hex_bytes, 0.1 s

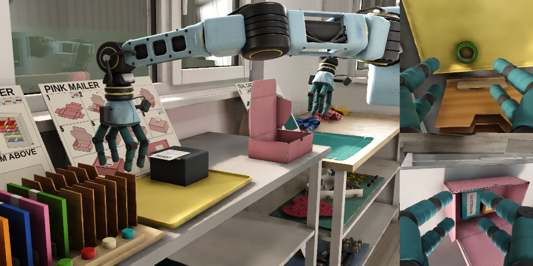R 405 199 1448, -26 91 -32, -48 -41 -78, 31, tips 19 -23 131, 19 24 132, -19 23 131, -19 -23 131. L -171 233 894, 0 100 0, 80 0 -60, 61, tips 18 38 131, 19 -38 131, -19 -39 131, -19 39 131. Base. Camera 344, 0 19 98, 100 0 0

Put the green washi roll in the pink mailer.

800800800800800800B9B8008008008008008008008008008008008007FE7F78BF8008008008628007F48008008008008007EE800800800800800800800
